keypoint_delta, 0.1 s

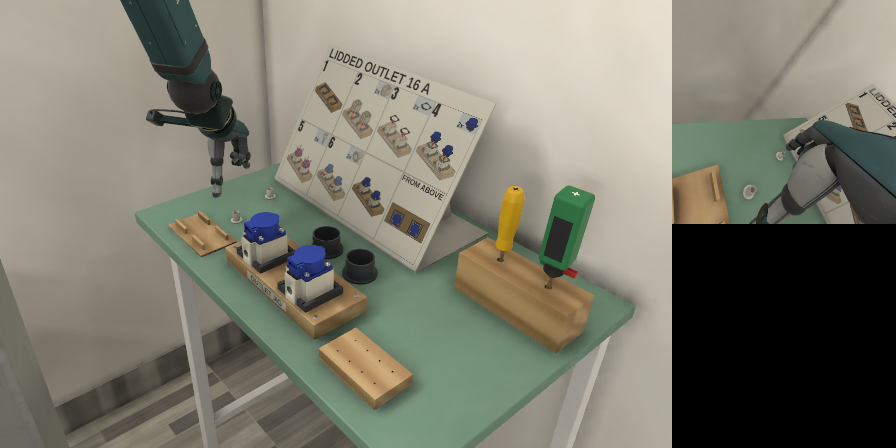R -186 513 965, 0 100 0, 32 0 95, 71, tips 15 -12 123, 15 104 124, 6 43 74. Base. Camera 608, 0 54 84, 100 -1 0

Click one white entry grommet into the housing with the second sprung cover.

R494504498518502505505498500t500503501i500496501m500500500 B500500500
